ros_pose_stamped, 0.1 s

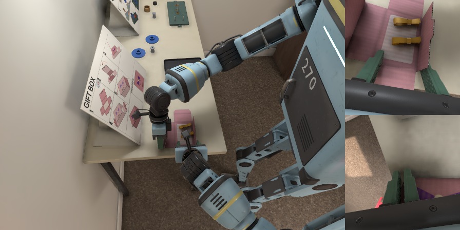R 499 12 804, -5 37 -93, 10 -92 -37, 7. L 390 0 797, 7 -71 -70, -99 -11 2, 64. Base. Camera 434 380 1574, 3 -55 -83, -100 -6 1
right_pose: {position: {x: 0.4986, y: 0.0117, z: 0.8040}, orientation: {x: -0.980, y: -0.053, z: 0.016, w: 0.190}}
right_gripper: {position: 0.0073}
left_pose: {position: {x: 0.3899, y: -0.0001, z: 0.7969}, orientation: {x: 0.690, y: -0.611, z: 0.286, w: 0.264}}
left_gripper: {position: 0.0640}
base: {forward: 0.0000, left: 0.0000, turn_left: 0.000}

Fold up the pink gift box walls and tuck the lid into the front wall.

right_pose: {position: {x: 0.4993, y: 0.0110, z: 0.7959}, orientation: {x: -0.980, y: -0.052, z: 0.016, w: 0.190}}
right_gripper: {position: 0.0087}
left_pose: {position: {x: 0.3880, y: 0.0005, z: 0.7891}, orientation: {x: 0.695, y: -0.610, z: 0.274, w: 0.267}}
left_gripper: {position: 0.0639}
base: {forward: 0.0001, left: -0.0002, turn_left: 0.000}
